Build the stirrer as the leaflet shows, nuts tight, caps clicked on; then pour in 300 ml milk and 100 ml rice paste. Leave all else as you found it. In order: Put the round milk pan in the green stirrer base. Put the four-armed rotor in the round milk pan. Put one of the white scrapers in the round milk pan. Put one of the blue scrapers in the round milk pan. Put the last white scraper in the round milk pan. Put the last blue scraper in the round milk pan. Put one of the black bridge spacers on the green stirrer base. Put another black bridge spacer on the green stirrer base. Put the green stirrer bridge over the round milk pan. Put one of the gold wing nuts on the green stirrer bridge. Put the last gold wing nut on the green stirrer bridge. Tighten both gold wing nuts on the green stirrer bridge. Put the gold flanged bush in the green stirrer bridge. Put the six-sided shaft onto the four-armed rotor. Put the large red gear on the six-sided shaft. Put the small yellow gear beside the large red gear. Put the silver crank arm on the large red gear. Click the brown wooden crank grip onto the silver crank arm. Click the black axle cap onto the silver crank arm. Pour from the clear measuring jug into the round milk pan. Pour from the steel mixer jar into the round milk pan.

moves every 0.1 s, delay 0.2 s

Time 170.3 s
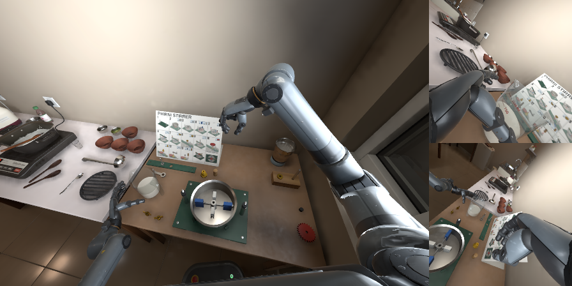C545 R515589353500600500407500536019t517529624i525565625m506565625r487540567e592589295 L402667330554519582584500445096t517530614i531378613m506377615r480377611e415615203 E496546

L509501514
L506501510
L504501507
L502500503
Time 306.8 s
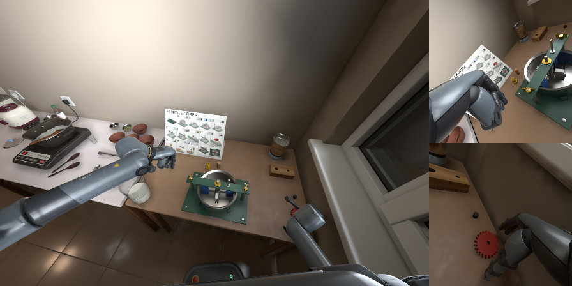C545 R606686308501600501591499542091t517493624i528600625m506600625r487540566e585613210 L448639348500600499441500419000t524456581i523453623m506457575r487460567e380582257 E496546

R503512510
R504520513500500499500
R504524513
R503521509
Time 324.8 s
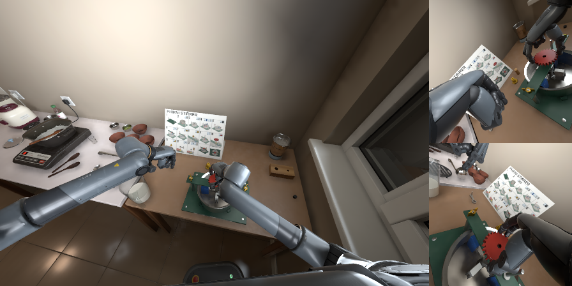C545 R502657341491600498465499594067t516504624i527587625m506588625r486543556e580621258 L448639349500600500441500419000t524456581i523453623m506457575r487460567e380582258 E496546

R502503501
hold
R501503502
hold
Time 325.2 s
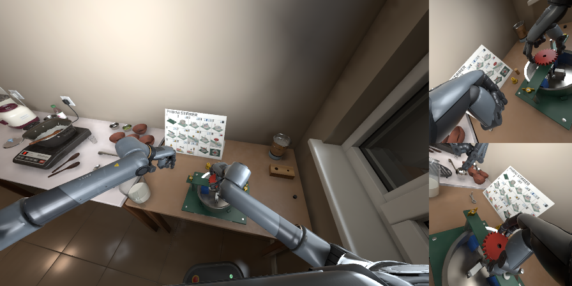C545 R502657341491600498465499594067t517504624i527587625m506588625r486543556e580620258 L448639349500600500441500419000t524456581i523453623m506457575r487460567e380582258 E496546

R500503501
R499503500
R499503499
R499503498
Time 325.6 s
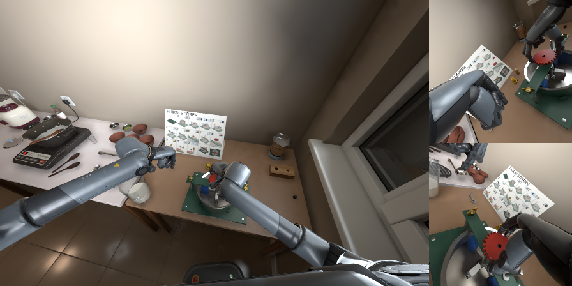C545 R502657341491600498465499594067t516504624i527587625m506588625r486543556e580621258 L448639349500600500441500419000t524456581i523453623m506457575r487460567e380582258 E496546

hold
R501503498
R502503498
R502503498
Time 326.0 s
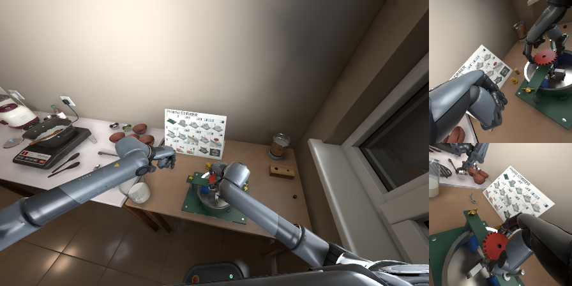C545 R501657341491600498465499594067t516504624i527587625m506588625r486543556e580621258 L448639349500600500441500419000t524456581i523453623m506457575r487460567e380582258 E496546

R503503499
R503503501
hold
R502503502
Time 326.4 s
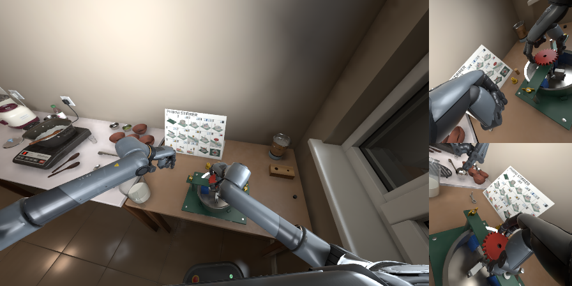C545 R502657340491600498465499594067t516504624i527587625m506588625r486543556e580621257 L448639348500600500441500419000t524456581i523453623m506457575r487460567e380582258 E496546

R501503503
R500503502
R499503500
hold
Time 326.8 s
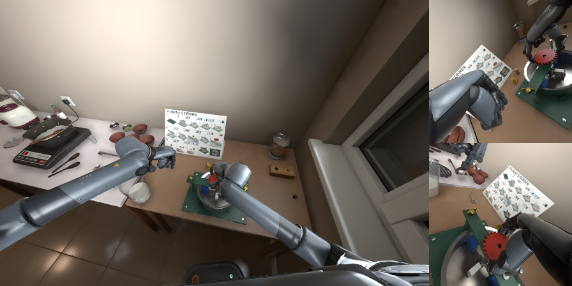C545 R502657341491600498465499594067t516504624i527587625m506588625r486543556e580620258 L448639349500600500441500419000t524456581i523453623m506457575r487460567e380582258 E496546

R500503499
hold
hold
hold
hold
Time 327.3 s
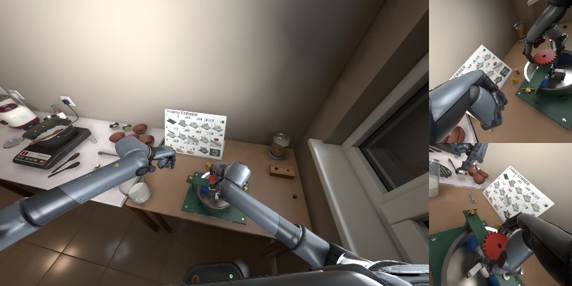C545 R502657341491600498465499594067t516504624i527587625m506588625r486543556e580621258 L448639349500600500441500419000t524456581i523453623m506457575r487460567e380582258 E496546

hold
R500504499
hold
hold
R501504500
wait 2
R501502500
R501501500499499500500
R501499500500497501500
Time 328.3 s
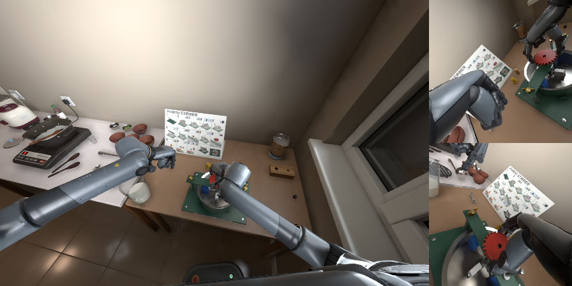C545 R502657341491600498465499594067t516504624i527587625m506588625r486543556e580621258 L448639349500600500441500419000t524456581i523453623m506457575r487460567e380582258 E496546

R502497500500494501500
R503497500500491501500
R503498501500490502500
R502500500500492501500
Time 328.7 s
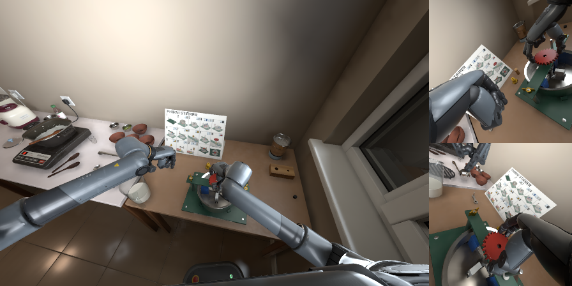C545 R502656340490599497459499591067t516504624i527587625m506588625r486543556e583619259 L448639348500600499441500419000t524456581i523453623m506457575r487460567e380581257 E496546

R501500500500494501500
hold
hold
hold
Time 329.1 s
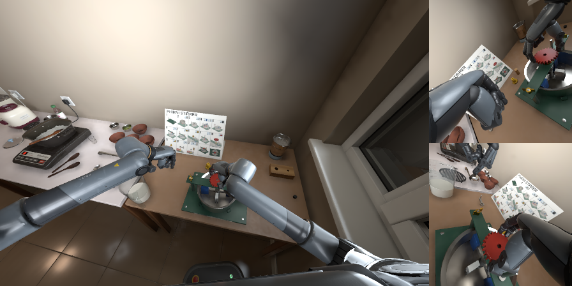C545 R503656341489599495450498586067t516504624i527587625m506588625r486543556e586617260 L448639348500600499441500419000t524456581i523453623m506457575r487460567e380582257 E496546

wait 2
R500500500500500499500
R500501500
R500503500500500499500
R500505499499500498500
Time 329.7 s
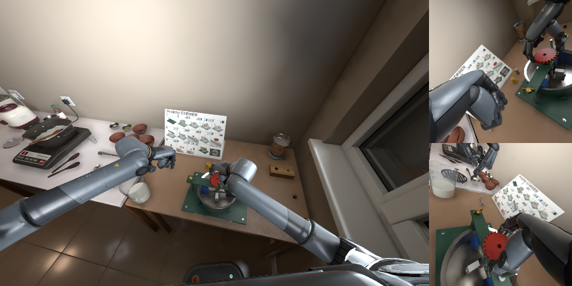C545 R503656341489599495449498586067t516504624i527587625m506588625r486543556e586617260 L448639348500600499441500419000t524456581i523453623m506457575r487460567e380582257 E496546

R500505499
hold
R501505500500500500500
hold
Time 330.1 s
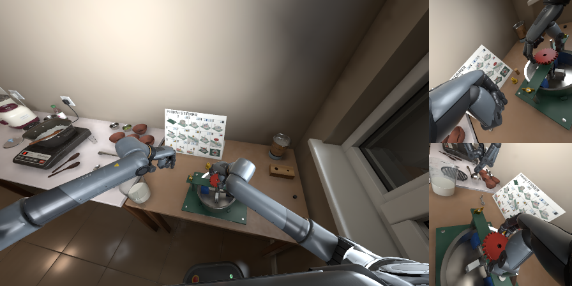C545 R503657341491599495449500586067t516504624i527587625m506588625r486543556e585617261 L448639349500600500441500419000t524456581i523453623m506457575r487460567e380582258 E496546

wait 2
R501504499
R501503499
R501502499
R501502499499502500500
R502503499500505500500
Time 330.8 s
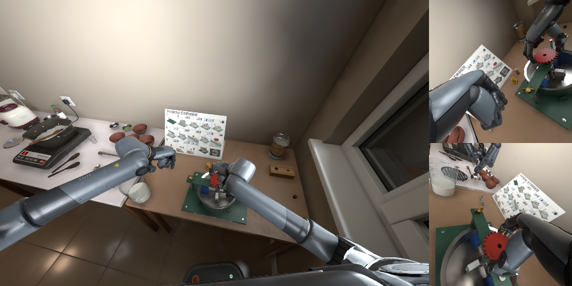C545 R503657341491599495449499586067t516504624i527587625m506588625r486543556e585617261 L448639348500600499441500419000t524456581i523453623m506457575r487460567e380582258 E496546

R501503499500506500500
R501503499500502500500
R501503500500497500500
R501503500499492499500
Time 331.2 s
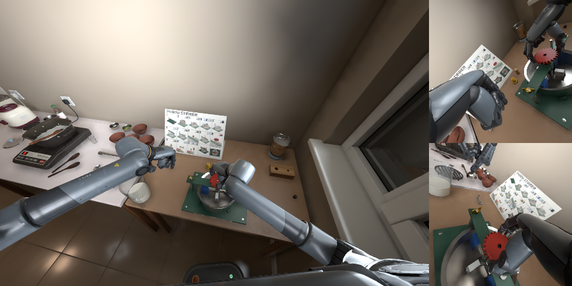C545 R503657341490599496454499589067t516504624i527587625m506588625r486543556e584618260 L448639349500600500441500419000t524456581i523453623m506457575r487460567e380582258 E496546

R500503500499490499500e511491511
R500503500500494500500
R501503500500500500500
R501503499500504500500
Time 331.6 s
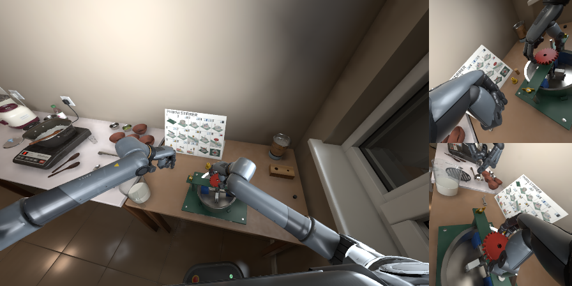C545 R503657341491599495445499583067t516504624i527587625m506588625r486543556e587616263 L448639348500600500441500419000t524456581i523453623m506457575r487460567e380582257 E496546

R501503499500505500500
hold
R501503500499501500500
hold
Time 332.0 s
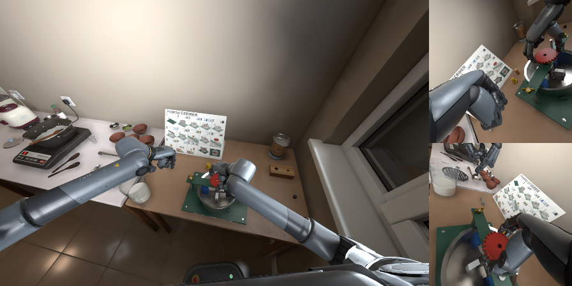C545 R503657341491599496449499586067t516504624i527587625m506588625r486543556e586617261 L448639349500600500441500419000t524456581i523453623m506457575r487460567e380582258 E496546

Ri500491500m499493500
hold
hold
R501503500
hold
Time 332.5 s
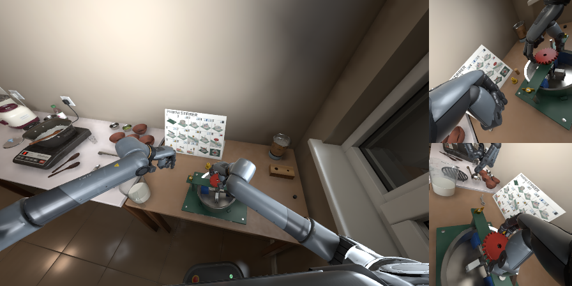C545 R503657341491599495449499586067t516504624i527587625m506588625r486543556e586617262 L448639349500600500441500419000t524456581i523453623m506457575r487460567e380582258 E496546

hold
hold
R500503500
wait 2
R501503499
hold
R501503498
R502503499
hold
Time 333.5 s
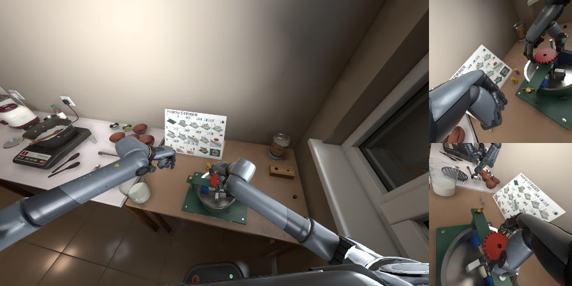C545 R503657340491599495449499586067t516504624i527587625m506588625r486543556e586617261 L448639349500600500441500419000t524456581i523453623m506457575r487460567e380582258 E496546

R502503500
R502503500
R502503501
hold
R501503501
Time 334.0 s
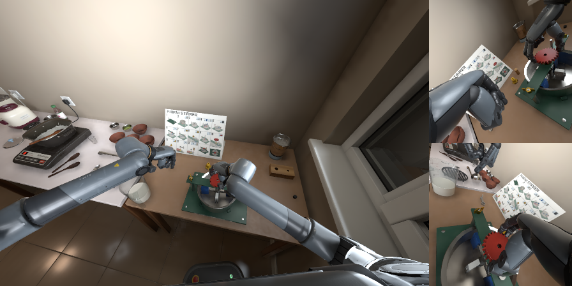C545 R503657341490599495449499586067t517504624i527587625m506588625r486543556e586617261 L448639349500600500441500419000t524456581i523453623m506457575r487460567e380582258 E496546

R500503501
R499503500
R499503499i500491500m499494499
R500503498i500491500m499494499
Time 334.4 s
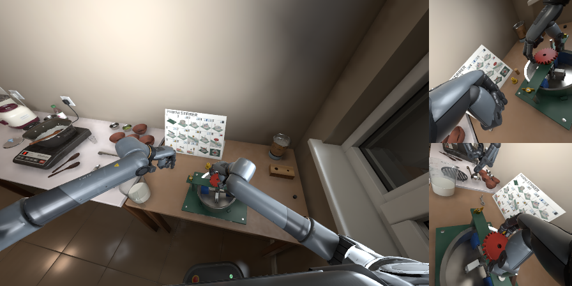C545 R503657341491599495449499586067t517504624i527587625m506588625r486543556e586617262 L448639349500600500441500419000t524456581i523453623m506457575r487460567e380582258 E496546

Ri500491500m499494499
Ri500491500m499494500
R501503499i500491500m499494500
Ri500491500m499494500
R502503500i500491500m499493500
Ri500491500m499493500
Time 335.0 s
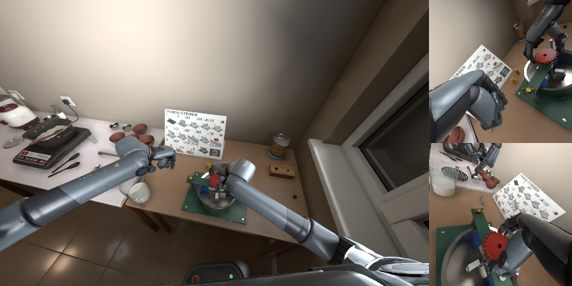C545 R503657341491599495449499586068t516504624i527587625m506588625r486543556e586617261 L448639349500600500441500419000t524456581i523453623m506457575r487460567e380582258 E496546

Ri500491500m499493500
Ri500491500m499493499
Ri500491500m499493499
Ri500491500m499493499
Ri500491500m499494500
R501502500i500491500m499494500
R501496500i500491500m499494500
R501488500i500491500m499493500
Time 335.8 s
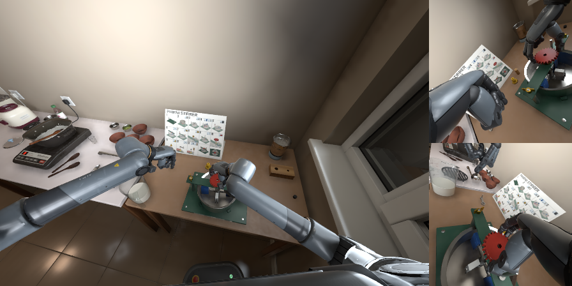C545 R503657341491599495449499586067t516504624i527587625m506588625r486543556e586617261 L448639349500600500441500419000t524456581i523453623m506457575r487460567e380582258 E496546

R500476500i500491500m499493499
R500469499i500491500m499493499
R500472499i500491500m499493499
R500481500i500491500m499494499
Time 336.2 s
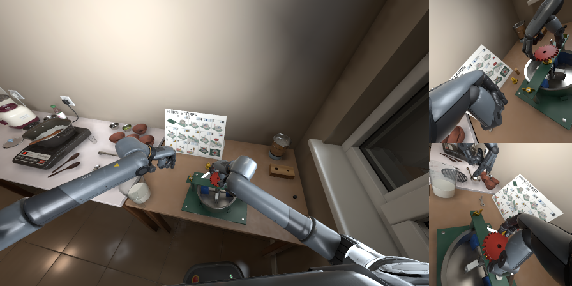C545 R503650340491599495449500586067t516504624i527587625m506588625r486543556e587616263 L448639348500600499441500419000t524456581i523453623m506457575r487460567e380582257 E496546

R500490500i500491500m499494499
Ri500491500m499494500
Ri500491500m499493500
Ri500491500m499493500
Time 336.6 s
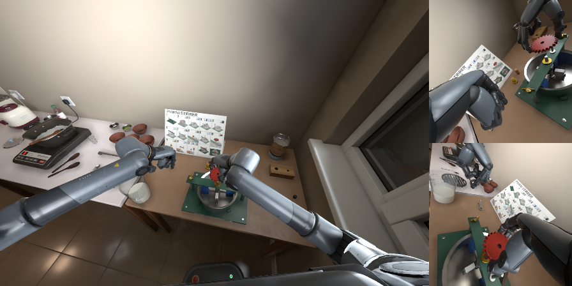C545 R503643340491599495449500586068t516504624i527587625m506588625r486543556e587615265 L448639348500600499441500419000t524456581i523453623m506457575r487460567e380582257 E496546

Ri500491500m499493499
Ri500491500m499493499
Ri500491500m499493499
Ri500491500m499494499
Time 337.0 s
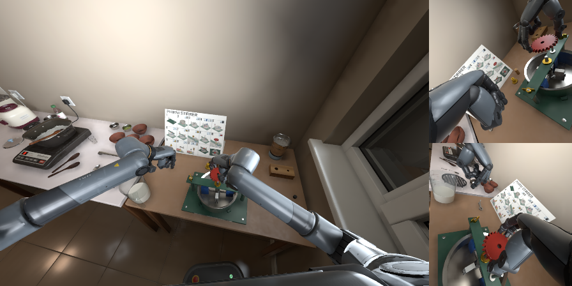C545 R503643340491599495449500586068t516504624i527587625m506588625r486543556e587615265 L448639348500600499441500419000t524456581i523453623m506457575r487460567e380582257 E496546

R500501500i500491500m499494499
R500504500i500491500m499494500
R500509500i500491500m499493500
R500517500501501499500i500491500m499493500
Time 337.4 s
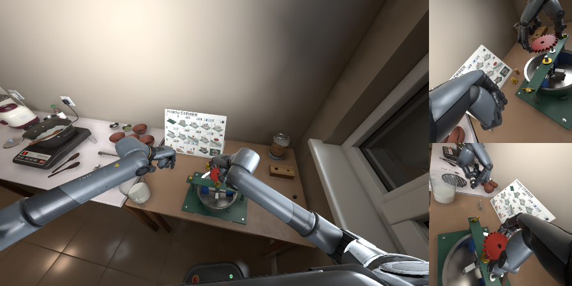C545 R503643340491599495449500586068t516504624i527587625m506588625r486543556e587615265 L448639348500600499441500419000t524456581i523453623m506457575r487460567e380582257 E496546

R500523499501502499500i500490500m499493499
R500523499501502499500i500491500m499493499
R500520500i500491500m499493499
R501513500i500491500m499494499
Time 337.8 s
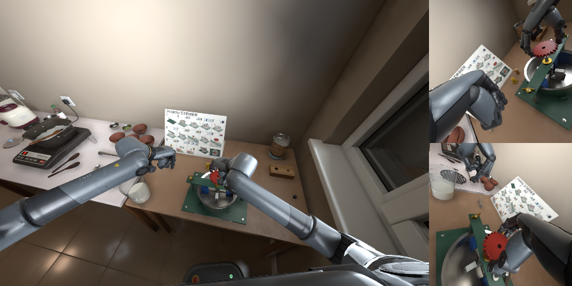C545 R503650340492600496450500587068t516504624i527587625m506588625r486543556e586616263 L448639348500600499441500419000t524456581i523453623m506457575r487460567e380582257 E496546

R501507500i500491500m499494499
Ri500491500m499494499
Ri500491500m499493500
Rt502515500i500491500m499493500
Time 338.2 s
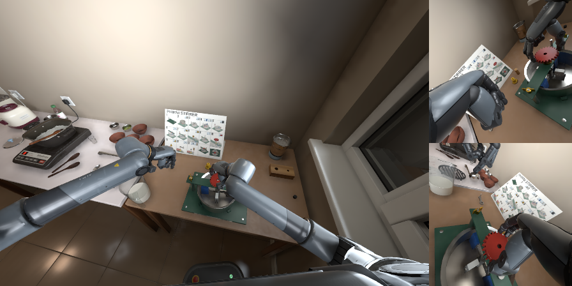C545 R504656340492600496451499587068t516504624i527587625m506588625r486543556e586617261 L448639348500600499441500419000t524456581i523453623m506457575r487460567e380582257 E496546

Ri500491500m499493500
Ri500491500m499493499
Ri500491500m499494499
Ri500491500m499494499
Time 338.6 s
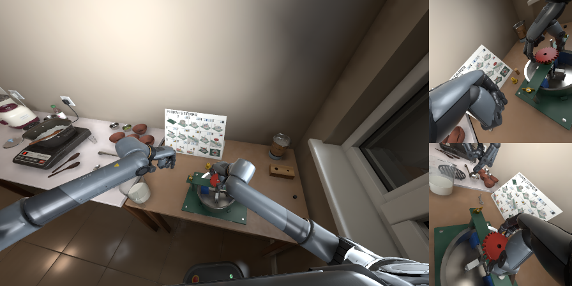C545 R504656340492600496451499587068t517504624i527587625m506588625r486543556e586617261 L448639348500600499441500419000t524456581i523453623m506457575r487460567e380582257 E496546

Ri500491500m499494499
Ri500491500m499494500
R500500500i500491500m499494500
R500501500t501516500i500491500m499494500
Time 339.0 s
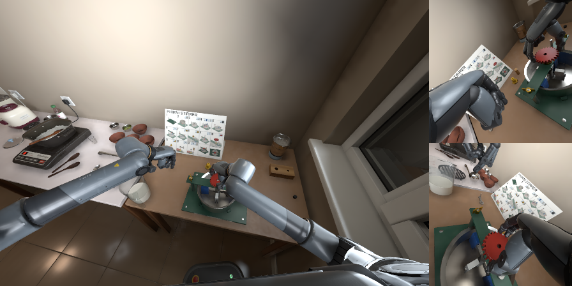C545 R503656340492600496451499587068t517504624i527587625m506588625r486543556e586617261 L448639348500600499441500419000t524456581i523453623m506457575r487460567e380582257 E496546

R500503500i500491500m499493499
R500505500i500491500m499493499
R500504500501499500500i500491500m499493499
R500502499i500491500m499494499
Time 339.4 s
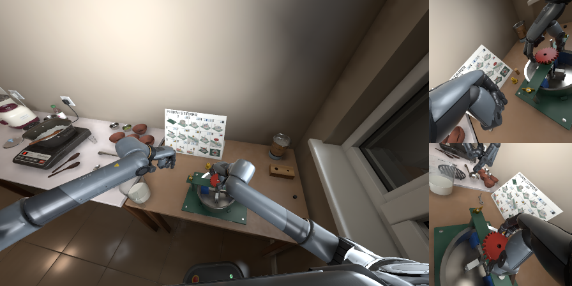C545 R504657340492600496451499587068t517504624i527587625m506588625r486543556e586617261 L448639348500600499441500419000t524456581i523453623m506457575r487460567e380582257 E496546

R500501499500500500500i500491500m499494499
Ri500491500m499494499
Rt500515500i500491500m499494500
Ri500491500m499494500
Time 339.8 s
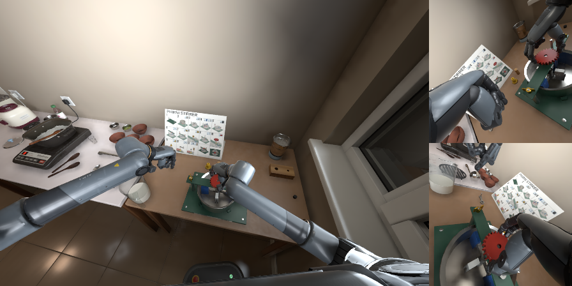C545 R503658340492600497451499587068t517504624i527587625m506588625r486543556e586617260 L448639348500600499441500419000t524456581i523453623m506457575r487460567e380582257 E496546

Ri500491500m499494500
Ri500491500m499493499
R500500500i500491500m499493499
R500503500i500491500m499493499
